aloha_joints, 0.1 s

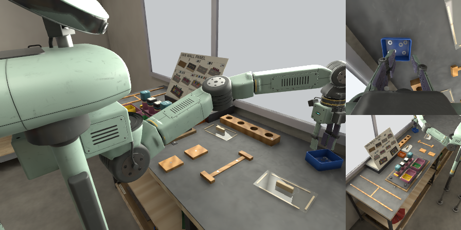R joints -5 106 94 52 74 97 -112, 839 -243 87, -1 0 -100, -90 43 1, 40. Torso joints 583. Base. Camera 97 -482 514, 48 77 -42, 83 -55 -7
[-0.087, 1.855, 1.641, 0.903, 1.297, 1.700, -1.953, 0.33, 0.583, 0.000, 0.000, 0.000]

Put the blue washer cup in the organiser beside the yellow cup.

[-0.012, 1.842, 1.658, 0.780, 1.319, 1.702, -1.888, 0.33, 0.583, 0.000, 0.000, 0.000]
